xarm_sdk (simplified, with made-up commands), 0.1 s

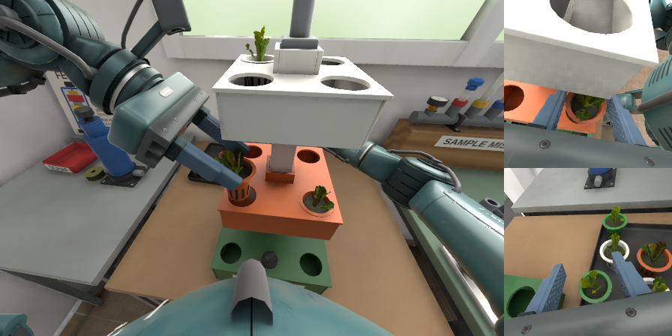R 543 50 114, -15 84 -53, 98 18 0, 61. L 289 22 314, -11 -76 -64, -99 14 0, 52. Base. Head 0 42. Camera 113 0 465, 74 0 -67, 0 -100 0
right.set_servo_cartesian([542.9, 50.4, 113.7, 179.6, -58.1, 100.6])
right.set_gripper_position(468)
left.set_servo_cartesian([288.6, 22.0, 314.5, 179.9, -49.9, -98.0])
left.set_gripper_position(404)
base.move(0.0, 0.0, 0.0)
head.move(-0.1, 42.3)

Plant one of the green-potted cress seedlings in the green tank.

right.set_servo_cartesian([542.8, 49.7, 92.3, 179.7, -58.1, 100.5])
left.set_servo_cartesian([291.6, 17.3, 288.7, 179.8, -49.9, -97.9])
left.set_gripper_position(393)
base.move(-0.1, -0.2, 0.0)
head.move(-0.1, 42.2)
